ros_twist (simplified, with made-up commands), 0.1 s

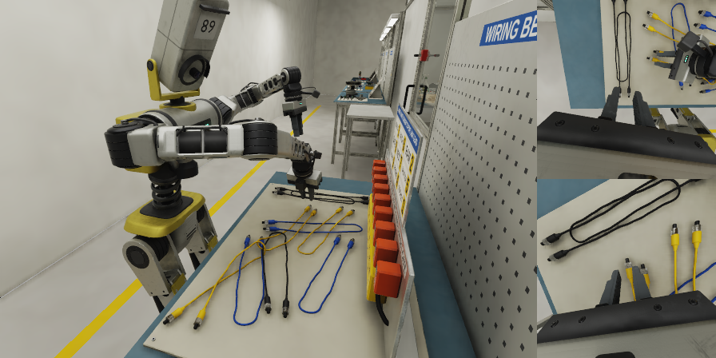R 400 212 62, 8 42 -91, 98 -20 0, 21. L 331 340 261, 19 -4 -98, -21 -98 0, 24. Base. Camera 553 -764 530, -27 88 -38, 95 30 0

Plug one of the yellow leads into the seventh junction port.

right_twist: {linear: {x: 0.001, y: -0.003, z: -0.126}, angular: {x: 0.02, y: -0.03, z: -0.04}}
right_gripper: {position: 0.021}
left_twist: {linear: {x: 0.000, y: 0.000, z: 0.000}, angular: {x: 0.00, y: 0.00, z: 0.00}}
left_gripper: {position: 0.024}
cmd_vel: {linear: {x: 0.000, y: 0.000}, angular: {z: 0.00}}
